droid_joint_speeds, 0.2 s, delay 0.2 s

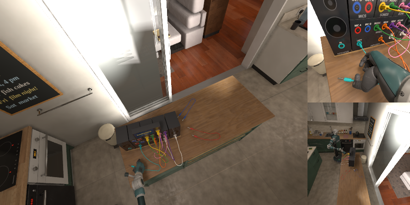R joints 86 64 -102 95 -106 27 -116, 627 -223 926, 12 55 -83, 98 -21 0, 14, tips 17 26 106, 17 67 108, 7 43 74, -10 41 66, -21 39 59. Torso joints 683. Base. Camera 530 -597 2213, 49 23 -84, 22 -97 -14

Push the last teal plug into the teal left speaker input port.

[-0.15, -0.04, 0.05, -0.12, 0.50, -0.07, -0.63, 0.85, 0.000, 0.000, 0.000, 0.000, 0.000, 0.000, 0.000, 0.000, 0.000, 0.000, 0.000, 0.000, 0.000, 0.000, 0.000, 0.000, 0.000, 0.000, 0.00]
